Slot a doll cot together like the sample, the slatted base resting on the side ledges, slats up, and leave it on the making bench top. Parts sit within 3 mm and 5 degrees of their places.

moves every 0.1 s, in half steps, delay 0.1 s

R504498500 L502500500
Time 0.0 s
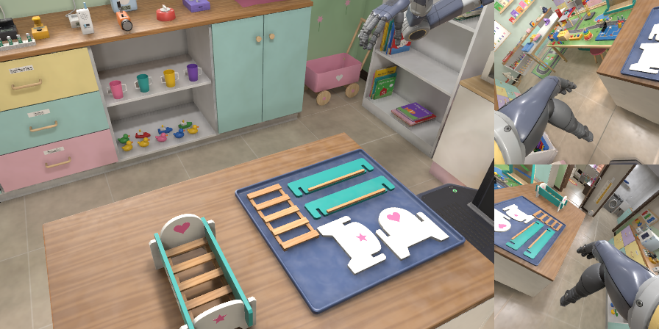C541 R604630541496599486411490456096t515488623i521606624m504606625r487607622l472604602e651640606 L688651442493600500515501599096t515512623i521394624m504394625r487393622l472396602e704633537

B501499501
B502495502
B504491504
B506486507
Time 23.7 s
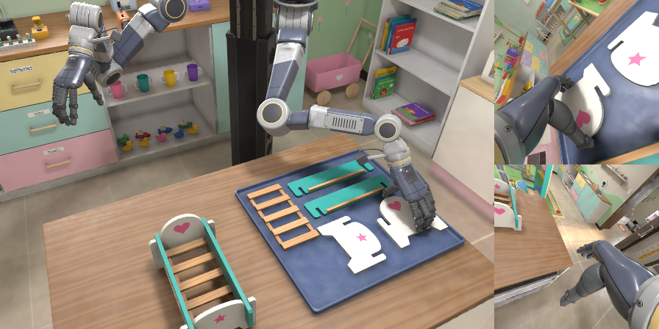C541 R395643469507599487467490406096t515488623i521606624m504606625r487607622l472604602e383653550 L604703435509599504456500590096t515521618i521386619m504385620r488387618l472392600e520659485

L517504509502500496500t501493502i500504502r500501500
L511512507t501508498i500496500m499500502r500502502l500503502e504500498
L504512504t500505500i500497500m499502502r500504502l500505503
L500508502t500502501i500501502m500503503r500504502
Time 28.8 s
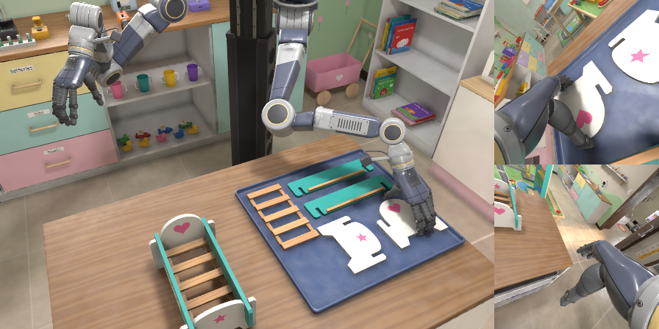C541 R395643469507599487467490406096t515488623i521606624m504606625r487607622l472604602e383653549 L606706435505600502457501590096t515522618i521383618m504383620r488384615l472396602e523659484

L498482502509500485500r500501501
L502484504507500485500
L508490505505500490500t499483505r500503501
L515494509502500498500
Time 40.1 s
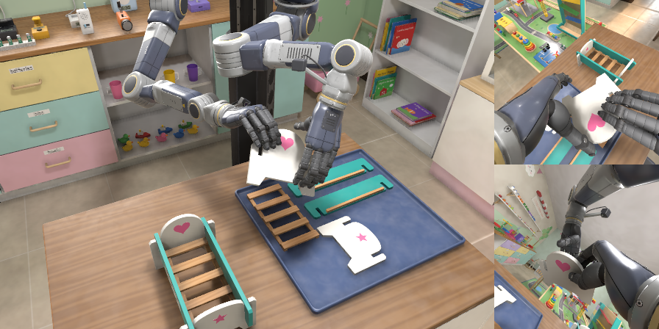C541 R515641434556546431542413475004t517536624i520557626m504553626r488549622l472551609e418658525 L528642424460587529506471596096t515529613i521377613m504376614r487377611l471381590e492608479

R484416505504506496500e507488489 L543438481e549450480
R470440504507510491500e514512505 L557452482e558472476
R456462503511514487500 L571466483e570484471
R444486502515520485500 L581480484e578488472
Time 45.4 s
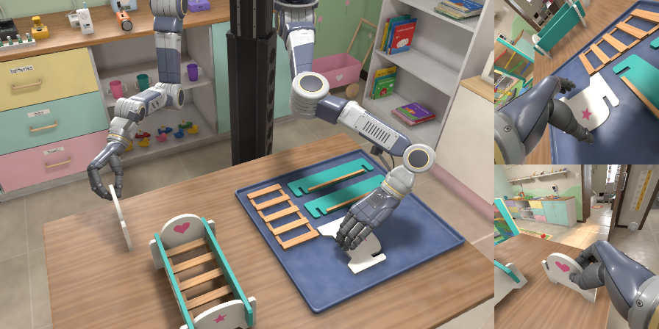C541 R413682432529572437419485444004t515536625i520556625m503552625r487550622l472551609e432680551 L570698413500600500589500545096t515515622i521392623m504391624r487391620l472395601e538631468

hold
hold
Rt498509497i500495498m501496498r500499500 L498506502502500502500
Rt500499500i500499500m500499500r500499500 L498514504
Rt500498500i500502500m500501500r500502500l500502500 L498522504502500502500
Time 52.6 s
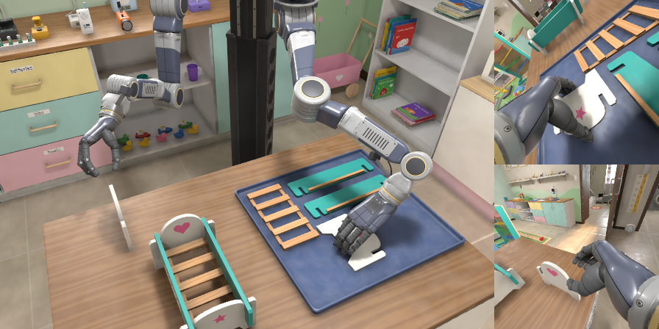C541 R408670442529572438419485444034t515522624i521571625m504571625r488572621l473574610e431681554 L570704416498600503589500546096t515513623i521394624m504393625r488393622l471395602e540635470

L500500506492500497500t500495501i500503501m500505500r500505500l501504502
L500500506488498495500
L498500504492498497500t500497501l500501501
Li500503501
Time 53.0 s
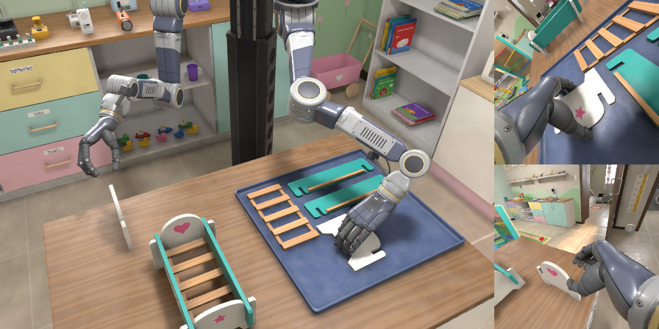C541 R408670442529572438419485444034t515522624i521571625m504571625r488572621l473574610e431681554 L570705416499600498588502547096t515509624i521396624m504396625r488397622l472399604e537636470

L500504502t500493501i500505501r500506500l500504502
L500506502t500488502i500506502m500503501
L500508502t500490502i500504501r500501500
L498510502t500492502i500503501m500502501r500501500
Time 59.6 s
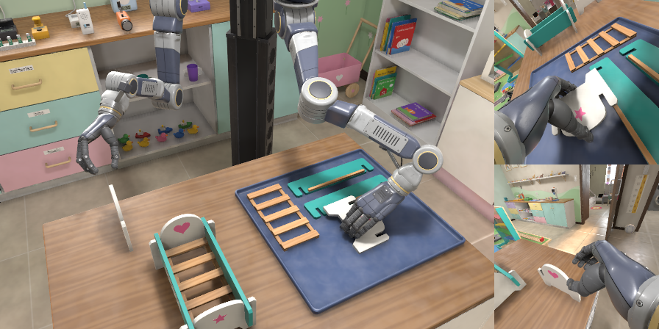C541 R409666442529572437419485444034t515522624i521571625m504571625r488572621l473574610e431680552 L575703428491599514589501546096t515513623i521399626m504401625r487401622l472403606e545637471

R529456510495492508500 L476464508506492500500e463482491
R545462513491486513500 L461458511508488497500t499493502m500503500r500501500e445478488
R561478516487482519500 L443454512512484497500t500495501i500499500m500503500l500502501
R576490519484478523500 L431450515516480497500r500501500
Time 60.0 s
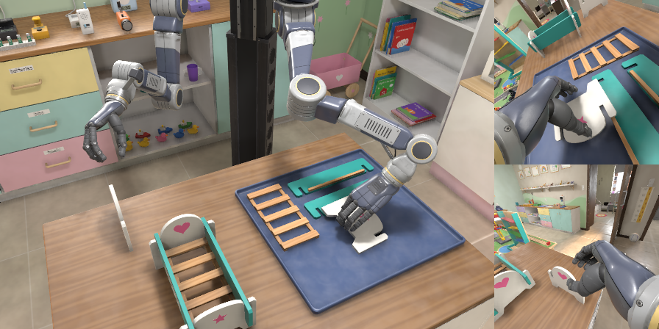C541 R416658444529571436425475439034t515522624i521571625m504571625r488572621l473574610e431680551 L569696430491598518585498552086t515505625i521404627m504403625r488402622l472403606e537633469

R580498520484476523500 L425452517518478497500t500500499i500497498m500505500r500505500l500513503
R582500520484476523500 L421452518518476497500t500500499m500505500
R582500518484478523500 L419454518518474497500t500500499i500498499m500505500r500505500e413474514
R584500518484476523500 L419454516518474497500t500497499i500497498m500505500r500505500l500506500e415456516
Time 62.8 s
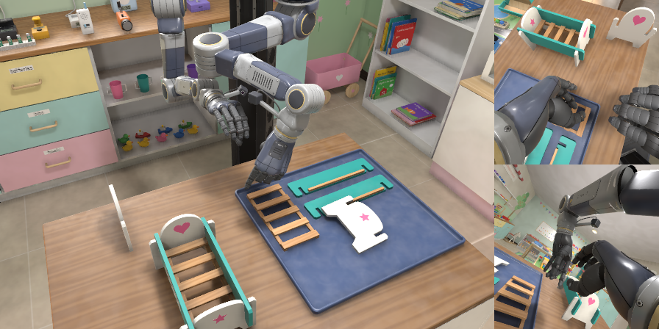C541 R496658459532556424525417450034t515522624i521571625m504571625r488572621l473574610e435684571 L506670444475581552534457583033t516470625i521398625m504446626r488444622l472447609e477615492

Lt500495500r500504500
Lt500495500r500503500
Lt500495500
Lt500495500
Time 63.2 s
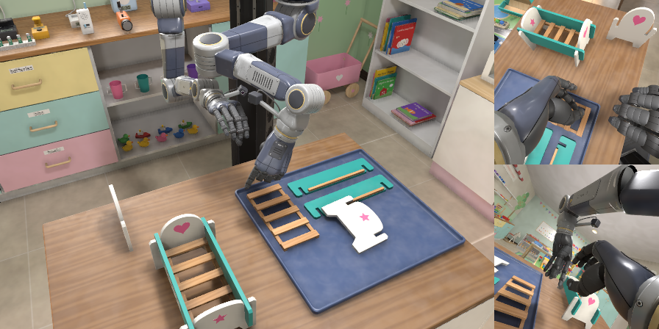C541 R496658459532556424525417450034t515522624i521571625m504571625r488572621l473574610e435684571 L506670444475581552534457583025t515464625i521398625m504450626r488449622l472447609e477615492

Lt500495500
Lt500495500
Lt500497498i500501500m500501499r500480500l500484500
Lt501493497i500503501m500502499r500481500l500481500
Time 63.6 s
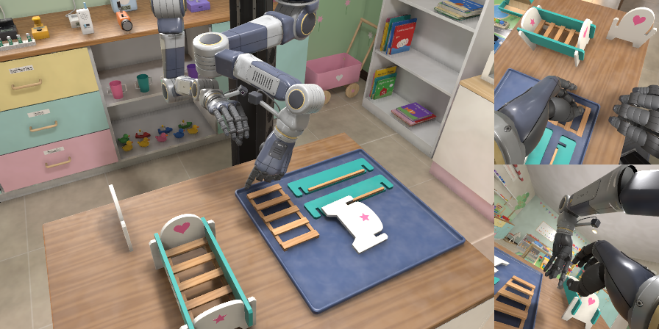C541 R496658459532556424525417450034t515522624i521571625m504571625r488572621l473574610e435684571 L506670444475581552534457583020t515459625i521398626m504450626r488449622l472447609e477615492

Lt500498500i500502500m499500500r500504500l501503500
Li500499499r500506500l501506500
Lr500507499
Lr500507499l501506499
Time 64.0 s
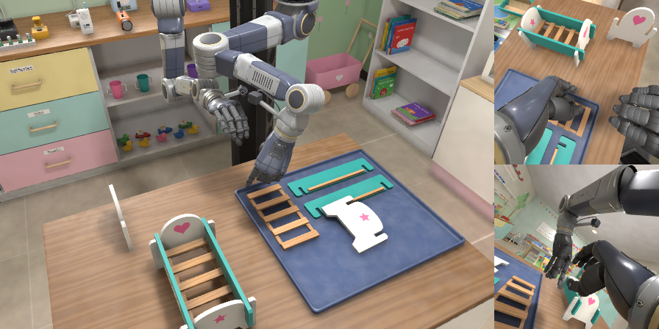C541 R496658459532556424525417450034t515522624i521571625m504571625r488572621l473574610e435684571 L506670444475581552534457583015t516457625i521404627m503450626r487443622l472442610e477615492

Li500496498m501500500r500506500
Lt500501499i500494498r500503500l499503500
Lt500497498m501501499r500482500l500481500
Lt500494498i500496499m500502499
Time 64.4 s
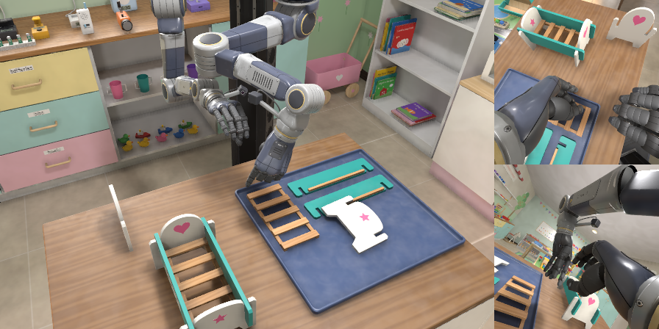C541 R496658459532556424525417450034t515522624i521571625m504571625r488572621l473574610e435684571 L506670444475581552534457583015t516457624i521404627m504449626r487447622l472446609e477615492

Lt500494498m500502499
Li500497499
hold
hold
hold
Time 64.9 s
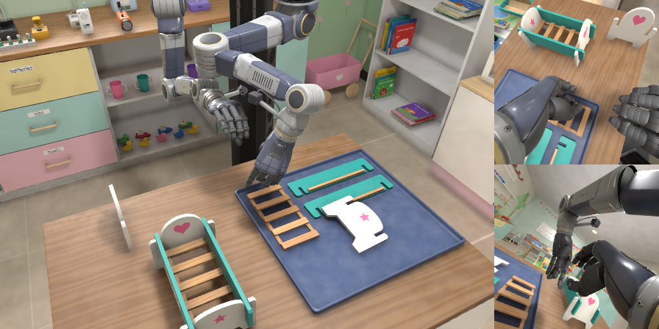C541 R496658459532556424525417450034t515522624i521571625m504571625r488572621l473574610e435684571 L506670444475581552534457583011t516453623i521404627m504449625r487429622l473427609e477615492

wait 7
L510502499498502500500t499502501m500499500r500498500l500498500
L522506496494506500500t498521504i500493498m499484503r500486502l499488500
L542514493490512501500t498545503i500491497m499458503r501476501l499477497
L560520492486518503500t500551500i500490497m500448499r501469499l499476494
L579526486482524503500t500542496l501484494e553518452
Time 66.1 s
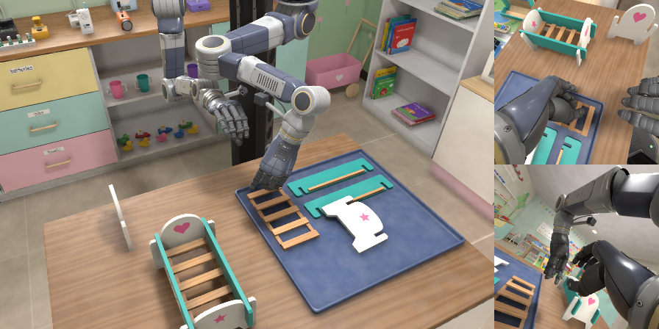C541 R496658459532556424525417450034t515522624i521571625m504571625r488572621l473574610e435684571 L511672443477584550538460583040t515472627i521401626m503432629r487416624l472414609e480616489

L591530483480528503500r500487498l501490495e568518445
L597532483478530504500m500494498l500494497e574524448
L599532485478530504500e583526452
L599532485478528504500e587524458
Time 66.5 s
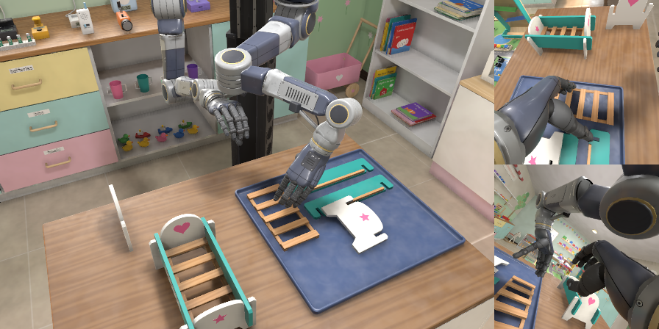C541 R496658459532556424525417450034t515522624i521571625m504571625r488572621l473574610e435685571 L530679438484589542556473578096t515513623i521393624m504394625r488393622l472396602e494621478

L597534485476528506500e594524463
L597534483476530504500e600524469
L597534483478530504500e605520476
L593534485478528504500
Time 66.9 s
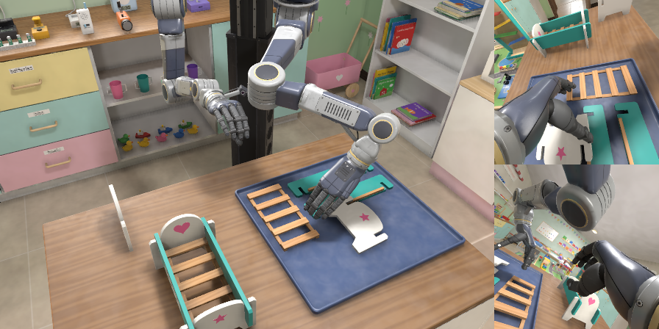C541 R496658459532556424525417450034t515522624i521571625m504571625r488572621l473574610e435685571 L552687434489595529573488567096t515514622i521393624m504393625r488393622l472395602e514626470

L587534488478526504500
L571530489482522501500
L552526492488516501500
L530520496492508501500
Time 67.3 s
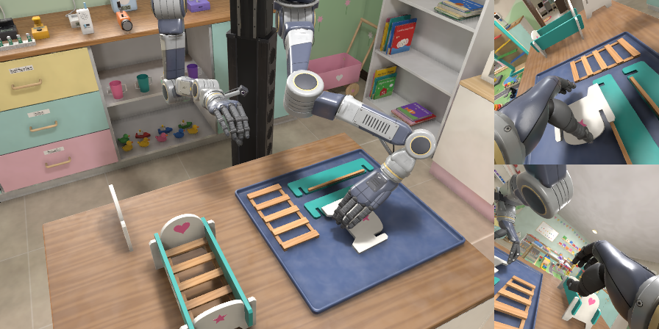C541 R496658459532556424525417450034t515522624i521571625m504571625r488572621l473574610e435685571 L571695430490598517585499552096t515514622i521393624m504393625r488393622l472395602e536631468

L514514499496504500500
hold
hold
hold
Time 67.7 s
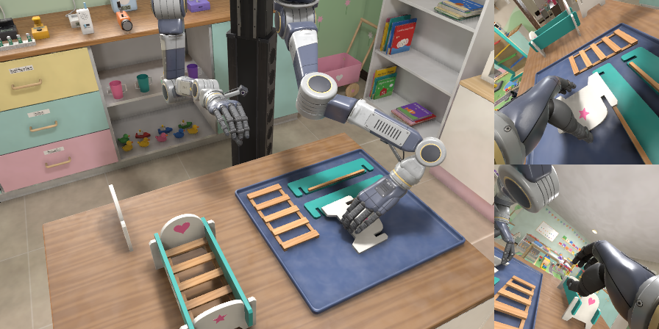C541 R496658459532556424525417450034t515522624i521571625m504571625r488572621l473574610e435685571 L575698428490598515588501548096t515514622i521393624m504393625r488393622l472395602e543632469

hold
L500502504498500500500
L500508504
L498516502
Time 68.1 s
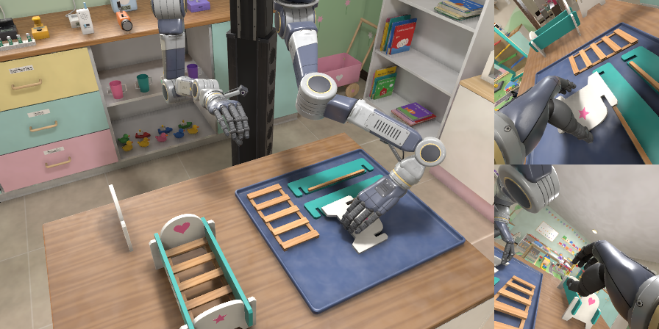C541 R496658459532556424525417450034t515522624i521571625m504571625r488572621l473574610e435685571 L575699429491599514587502548096t515514622i521393624m504393625r488393622l472395602e543632469

L498522502
L498518504
L498512502
hold
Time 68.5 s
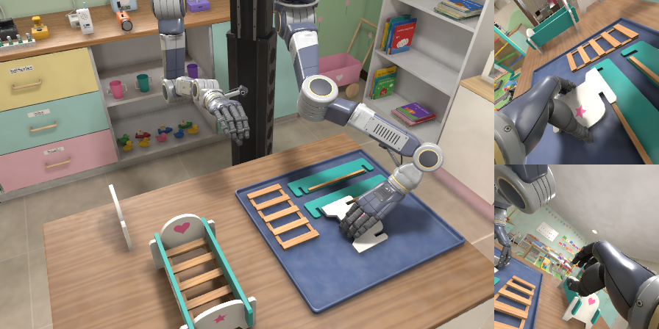C541 R496658459532556424525417450034t515522624i521571625m504571625r488572621l473574610e435685571 L575703429490599514587502548096t515514622i521393624m504393625r488393622l472395602e544635470

hold
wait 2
Lt500495502i500505502m500504501r500505500l500503502
Lt500494502
Lm500504500r500505500
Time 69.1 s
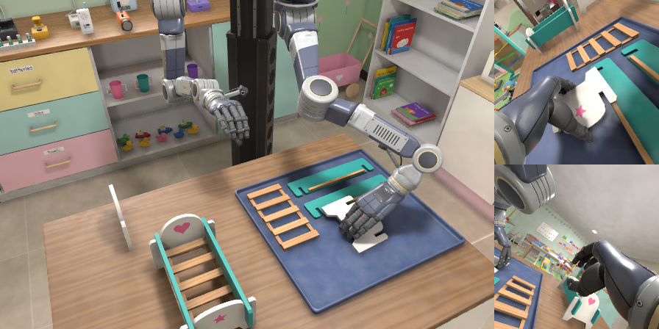C541 R496658459532556424525417450034t515522624i521571625m504571625r488572621l473574610e435685571 L575704428490599514587502548096t515511623i521395625m504395625r488396622l472396603e544635470

Lt500502500i500498500m500504500r500505500l501503502
Lm500504500r500505500l501504502
Lm500505500r500499500
Lm500505500r500498500l500502501
Lt500498501i500501500m501500500r500501500l500502501
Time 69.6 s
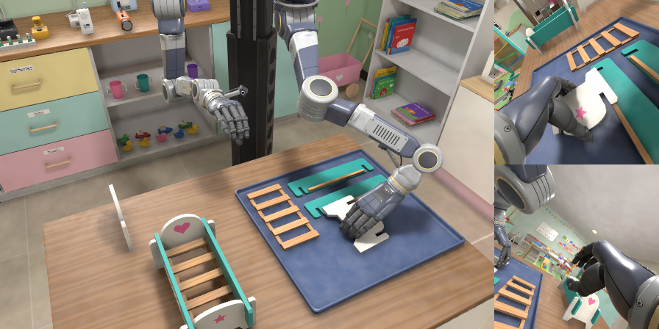C541 R496658459532556424525417450034t515522624i521571625m504571625r488572621l473574610e435685571 L575704428491599514587502548096t515513623i521396625m504400625r488399621l473401605e544635470

Lt500493502i500503501r500501500
Lt500487503i500505501m500501500r500502500
Lt500480504i500507502m500505500r500503501
Lt501476505i500510502m500507500
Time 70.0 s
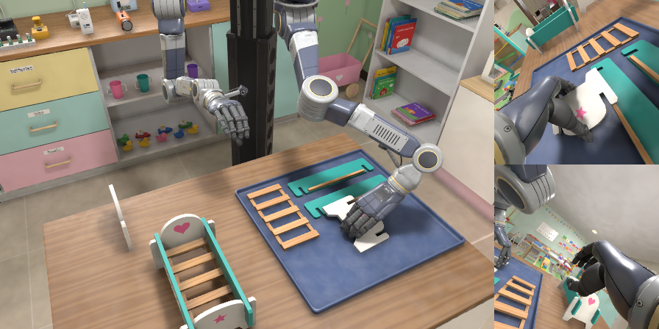C541 R496658459532556424525417450034t515522624i521571625m504571625r488572621l473574610e435685571 L575703429491599514587502548096t515512622i521398625m504400625r488400621l472403606e544635470

hold
Lt500477504i500512502m500509500l500502501
hold
hold
L498496504
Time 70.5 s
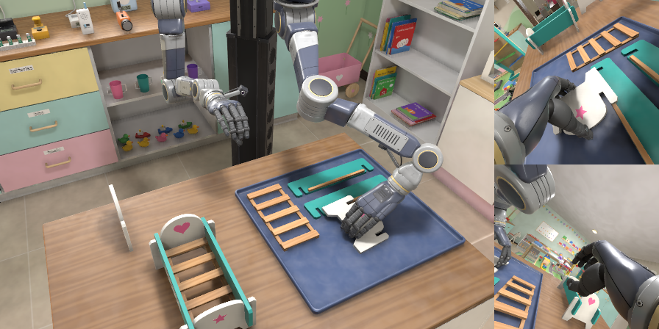C541 R496658459532556424525417450034t515522624i521571625m504571625r488572621l473574610e435685571 L575703428491599514588501548095t516510624i521400626m504400625r488400622l472405607e544635470

L498492504t499479503i500509502
L498488502t499480503
L500484502t499481503
L500484502e502486496
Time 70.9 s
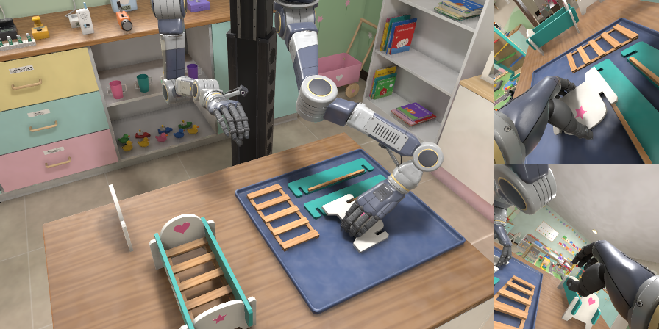C541 R496658459532556424525417450034t515522624i521571625m504571625r488572621l473574610e435685571 L575702429491599514588502548094t516509624i521399625m504400625r488400622l472405607e543635470

L500488502i500509502
L498492502t498482503
hold
hold
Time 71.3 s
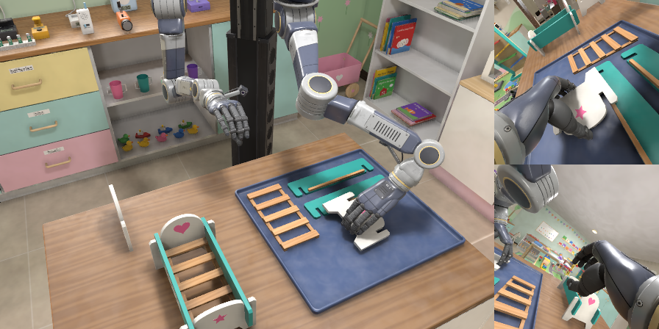C541 R496658459532556424525417450034t515522624i521571625m504571625r488572621l473574610e435685571 L575700429491599514588502548095t515510624i521399626m504401625r488400622l472405607e543633469

hold
R498494502498498500500 L498492502
R498490502498496502500 L494486502500498500500
R498486500496494502500 L482478505502492500500
R498484498494492502500 L469470508504488502500
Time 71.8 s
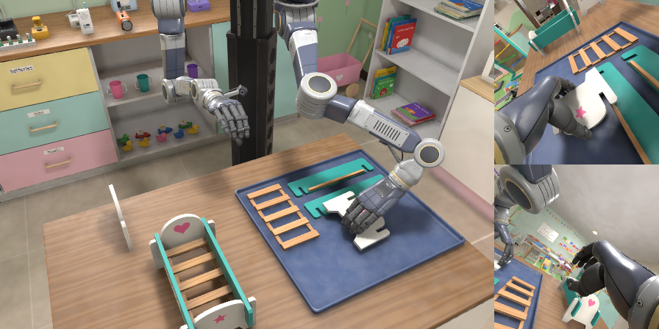C541 R496657459533556424527417451034t515522624i521571625m504571625r488572621l473574610e435685570 L575699429490599514587502549095t515510624i521399626m504401625r488400622l472405607e542632469

R498482496494490502500 L451460510508482501500
R498482496492488503500 L437456513512474501500t500483504i500508502m500508501r500502500
R498484496490484503500 L425454515514470503500e414474500
R500486496490484503500 L419454516514468503500e410470507
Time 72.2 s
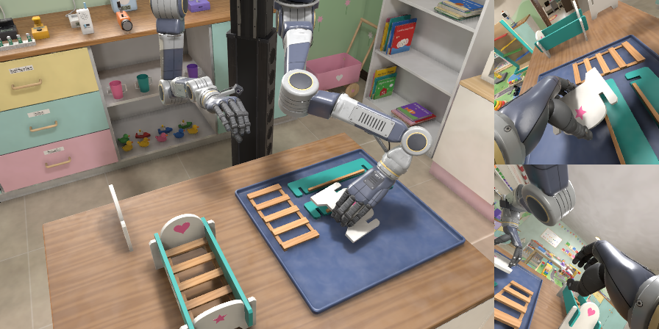C541 R496653458537553424532416457034t515522624i521571625m504571625r488572621l473574610e432684567 L565692431487598518579499561095t514510624i521400626m504401625r488400622l472405607e529629468

R500490496490486503500 L417454516516468503500e409470515
R500496498492486503500 L419456516516466503500t501487502i500506501m500504500r500502500l500501500e413468520
R500500498494488502500 L419456516516466503500t501493501i500504500m500502500l500501501e416468526
R498502498494492502500 L419456516516466503500t500511497i500496498m500504499r500504500l500503501e418466532
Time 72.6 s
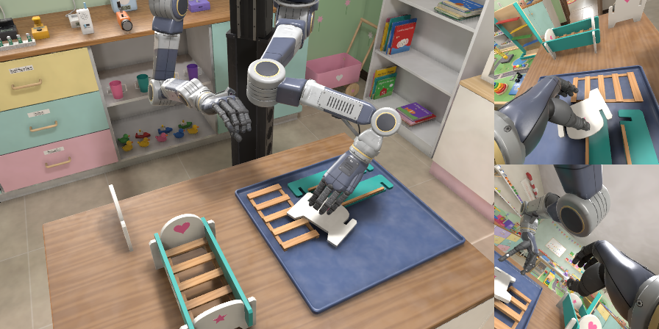C541 R496652457544549425538414467034t515522624i521571625m504571625r488572621l473574610e423682561 L547682434480595525562493578070t515493627i521408628m504408626r488402622l473405607e509622471

R498504498496494502500 L419456516516468503500i500495498m500505500r500504500l500509502e421464538
R498504500498494500500 L417456518514468503500i500497498m500505500r500504500l500505502e423466546
R500502502498496500500e479490487 L419456518514468503500t500502498i500502499m500505500r500504500l499503500e426466552
Re498500496 L421458516514468503500t500497500i500503500m500505500r500504500e432466555
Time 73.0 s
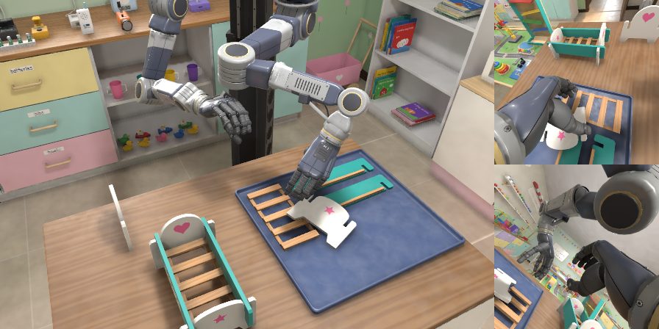C541 R496652456548547426541413471034t515522624i521571625m504571625r488572621l473574610e414678557 L529673437471591529540484590078t515502625i521405626m504413626r488407622l473415610e491615479

L431462513514472503500t500496500i500505500m500505500r500504500l500501499e444472552
L445468512510476501500t500495500i500505500m500505500r500505500l500503499e455476547
Re498498498 L463478509508484501500m500505500r500505500l500504500
L476486506504490502500t500496500i500505500m500505500r500505500l500505500
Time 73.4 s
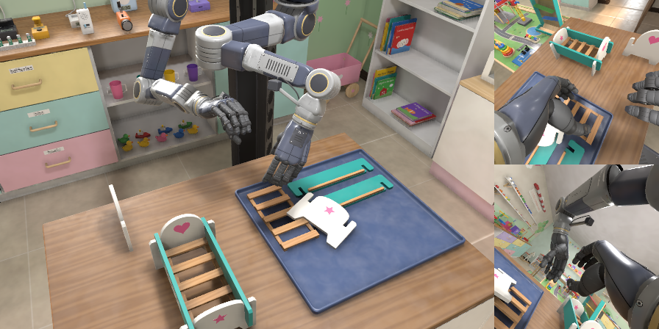C541 R496653456548547426541413472034t515522624i521571625m504571625r488572621l473574610e414679557 L513665440463588531521475595068t515498625i521411625m504419626r488412622l473416609e478608491

L488494503t500495500i500505500m500505500r500505500l500506500
Lt500495500i500505500m500505500r500505500
L500498502t500495500i500505500m500506500r500505500l500505500
Lt500495500i500505500m500506500r500505500l500505500
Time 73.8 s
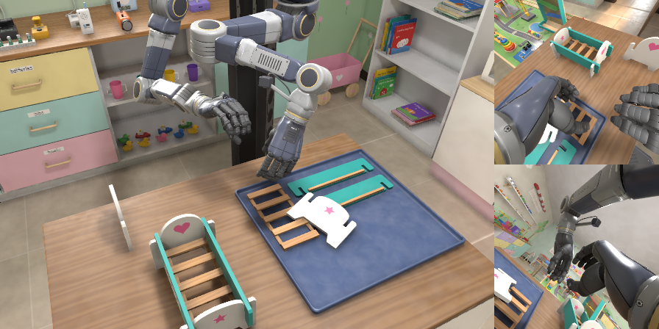C541 R496653456548547426541413472034t515522624i521571625m504571625r488572621l473574610e414678557 L510663441461587531516474595057t515493624i521417625m504426626r488418622l472423609e476607494

Lt500495500i500505500m500506500r500505500l500505500
Lt500495500i500505500m500506500r500505500l500505500
Lt500495500i500505500m500506500r500505500l500505500
Lt500495500i500505500m500506500r500505500l500505500
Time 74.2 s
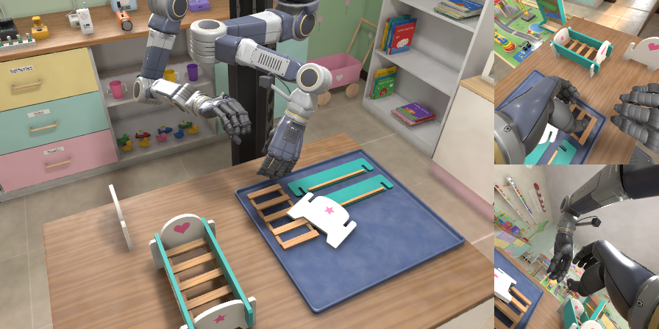C541 R496653456548547426541413472034t515522624i521571625m504571625r488572621l473574610e414678557 L510663441461587531517474595044t515487624i521423625m504433626r488424622l472429609e476607494

Lt500495500i500505500m500506500r500505500l500505500
Lt500494500i500505500m500506500r500505500l500505500
Lt500494500i500505500m500506500r500505500l500505500
Lt500494500i500505500m500506500r500505500l500505500
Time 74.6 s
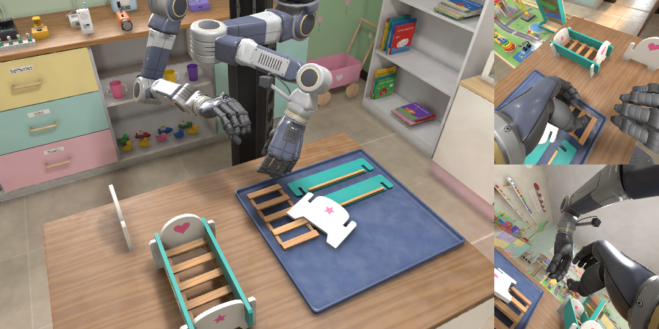C541 R496653456548547426541413472034t515522624i521571625m504571625r488572621l473574610e414678557 L510663441461587531517474595031t515481625i521429625m504441626r488431622l472435609e476607494

Lt500494500i500505500m500506500r500505500l500505500
Lt500494500i500505500m500505500r500505500l500505500
Lt500494500i500505500r500505500l500505500
Lt500494500i501505500r500506500l501505500
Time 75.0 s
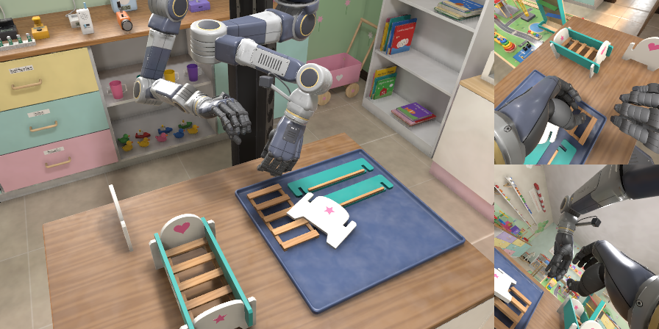C541 R496653456548547426541413472034t515522624i521571625m504571625r488572621l473574610e414678557 L510663441461587531517474595017t515474625i520435625m504448626r488437622l472441609e476607494

Lt500494500i501505500r500506500l501504500
Lt500494500i500505500r500506500
Lt500494500i500506500r500506500l500501500
Lt500494500i500506500r500505500
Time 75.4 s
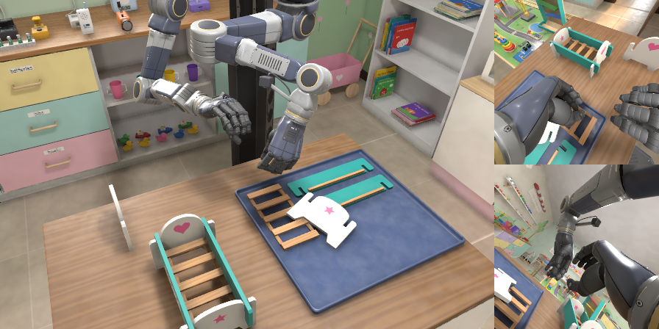C541 R496653456548547426541413472034t515522624i521571625m504571625r488572621l473574610e414678557 L510663441461587531517474595006t515467625i521441626m504449626r488444622l473447609e476607494

Lt500494500i500506500e504488498
Re498500496 Lt500494500i500505500e506468498
Lt500494498i499504499m500502499e510450497
Lt501488495i499507497m500503498e510444499
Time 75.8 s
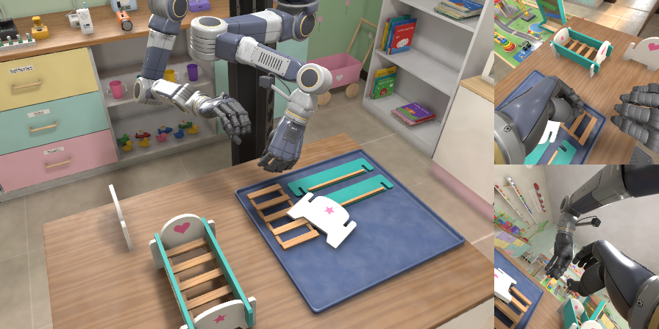C541 R496653456548547426541413472034t515522624i521571625m504571625r488572621l473574610e414679557 L510663441461587531517474595000t515460625i521448626m504449626r488449622l473447609e476603494

Lt501487495i499508497m500504498e514444499
L504500502500502498500t500497499i500499500m499494501r499492502l498493502
L508504501498504496500t500525504i501473504m499470505r498469504l495475502
L516510499495508490500t499546502i501454501m499451502r499454501l497459497
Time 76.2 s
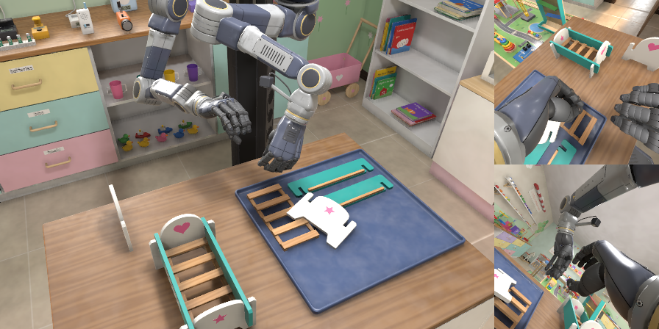C541 R496653456548547426541413472034t515522624i521571625m504571625r488572621l473574610e414678557 L510663441461587531517474595000t515457624i521448626m504450625r488447622l472446610e479593493

L524514498491512489500t500552498i500454497m501454498r501456497l500462493
L532520498487516485500t501536494l503473491
L538526497485520481500i499485495m501486496r501486496l502486494
L542530497484522479500t500507498m500493498l502492496
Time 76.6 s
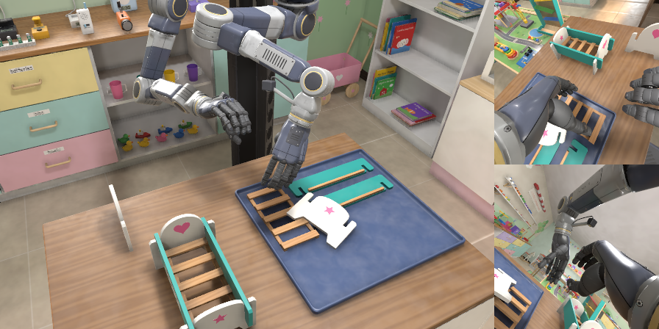C541 R496653456548547426541413472034t515522624i521571625m504571625r488572621l473574610e414678557 L516666440472592528523478595094t515508624i521399626m504398626r487397623l470401605e479597492

L544530497484522477500
L544530497482522477500
L544530497482522479500
L544532499482522479500e507534489
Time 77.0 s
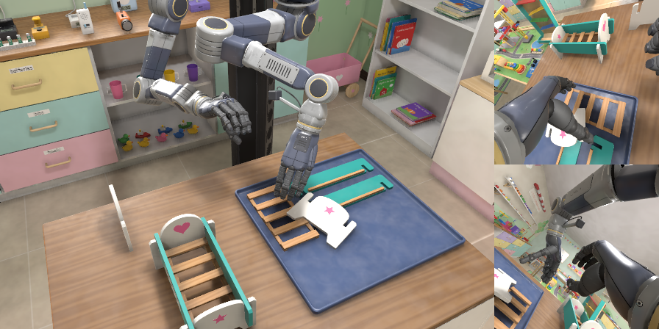C541 R496653456548547426541413472034t515522624i521571625m504571625r488572621l473574610e414678557 L526673438492598520536485592096t515515622i521392623m504392624r487392621l472394601e479605490

L544532499482524477500e509534491
L544532499484524477500
L544532499484522477500
L544532499482522479500
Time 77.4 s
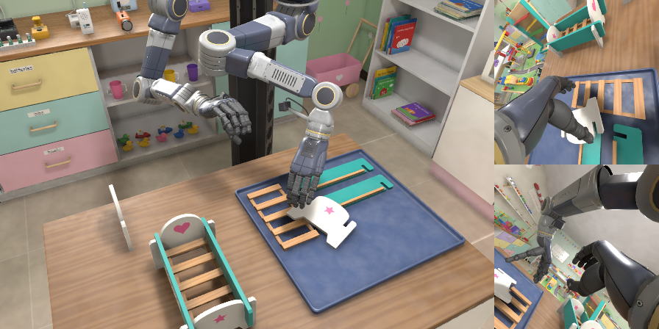C541 R496653456548547426541413472034t515522624i521571625m504571625r488572621l473574610e414678557 L536681437510599507550489586096t515515622i521392623m504391624r487392620l472393601e481613488

L544532499482522479500
L542532499484522479500e514542495
L538534499485520481500e517528491
L530532498487516485500e515510489
